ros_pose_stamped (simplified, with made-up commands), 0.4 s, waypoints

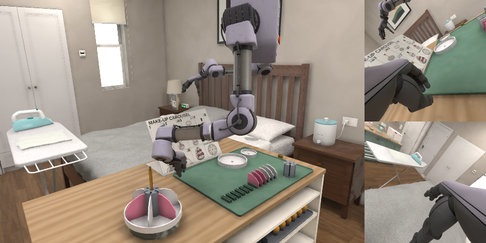R 439 -412 345, 19 2 -98, 98 -7 19, 96, tips 15 -12 123, 26 105 124, 5 106 125, -16 106 122, -40 102 103. L 289 199 82, 0 -26 -97, 0 97 -26, 16, tips 15 -31 125, 22 -63 125, 5 -62 125, -11 -40 66, -27 -38 59. Base. Camera -97 1158 603, 35 -90 -26, -94 -35 -4
right_pose: {position: {x: 0.4385, y: -0.4121, z: 0.3452}, orientation: {x: 0.728, y: 0.678, z: 0.075, w: 0.059}}
right_gripper: {position: 0.0960}
right_thumb: {thumb_x: 0.0150, thumb_y: -0.0121, thumb_z: 0.1231}
right_index: {index_x: 0.0259, index_y: 0.1054, index_z: 0.1244}
right_middle: {middle_x: 0.0050, middle_y: 0.1063, middle_z: 0.1253}
right_ring: {ring_x: -0.0161, ring_y: 0.1062, ring_z: 0.1217}
right_little: {little_x: -0.0397, little_y: 0.1020, little_z: 0.1032}
left_pose: {position: {x: 0.2886, y: 0.1988, z: 0.0818}, orientation: {x: 0.002, y: 0.991, z: -0.131, w: 0.000}}
left_gripper: {position: 0.0164}
left_thumb: {thumb_x: 0.0149, thumb_y: -0.0311, thumb_z: 0.1246}
left_index: {index_x: 0.0219, index_y: -0.0629, index_z: 0.1251}
left_middle: {middle_x: 0.0050, middle_y: -0.0622, middle_z: 0.1251}
left_ring: {ring_x: -0.0113, ring_y: -0.0399, ring_z: 0.0660}
left_little: {little_x: -0.0271, little_y: -0.0376, little_z: 0.0590}
base: {forward: 0.0000, left: 0.0000, turn_left: 0.000}

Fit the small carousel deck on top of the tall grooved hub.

right_pose: {position: {x: 0.4385, y: -0.4120, z: 0.3452}, orientation: {x: 0.728, y: 0.679, z: 0.074, w: 0.059}}
right_thumb: {thumb_x: 0.0150, thumb_y: -0.0120, thumb_z: 0.1231}
left_pose: {position: {x: 0.2886, y: 0.1990, z: 0.0819}, orientation: {x: 0.002, y: 0.991, z: -0.131, w: 0.000}}
left_thumb: {thumb_x: 0.0151, thumb_y: -0.0307, thumb_z: 0.1246}
left_index: {index_x: 0.0221, index_y: -0.0629, index_z: 0.1251}
left_ring: {ring_x: -0.0113, ring_y: -0.0397, ring_z: 0.0659}
left_little: {little_x: -0.0273, little_y: -0.0375, little_z: 0.0591}
base: {forward: -0.0143, left: -0.0194, turn_left: -0.003}
